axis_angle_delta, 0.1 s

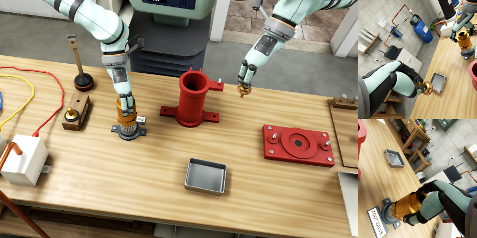R 548 -46 139, 0 -1 -100, 92 39 -1, 55, tips 13 5 104, 18 73 105, 3 73 105. L 550 252 302, 0 0 -100, -88 48 0, 6, tips 13 -30 104, 18 -49 105, 3 -47 105. Base. Camera 1055 132 803, -59 -3 -81, -14 99 7

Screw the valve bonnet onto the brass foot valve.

right position: 0.2 -0.1 0.0; rotation: 0.05 0.01 1.00 14.0; gripper: 4.6; thumb: 0.0 0.4 0.0; index: 0.0 -0.4 0.0; middle: 0.0 -0.4 0.0
left position: 0.0 0.0 0.0; gripper: 0.0; thumb: 0.0 -0.7 -0.2; index: -0.1 0.5 -0.2; middle: 0.0 0.4 -0.2
base: 0.0 0.0 0.0
